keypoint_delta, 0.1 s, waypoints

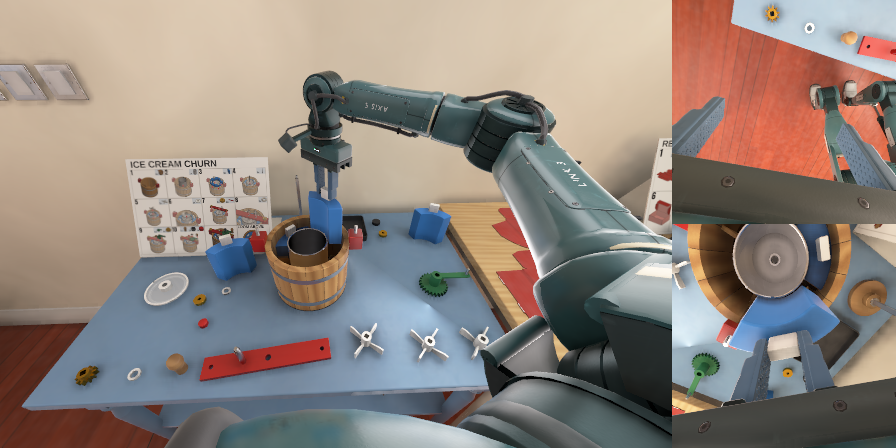R -23 295 490, -1 100 0, -73 -1 68, 28. L -451 232 93, 0 100 -1, 99 1 11, 110. Base. Head -26 39. Camera 563, 0 63 78, 100 0 0

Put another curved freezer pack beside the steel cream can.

R500516501492500506508501490 L499500500501500500501500499 B500500500 E501500
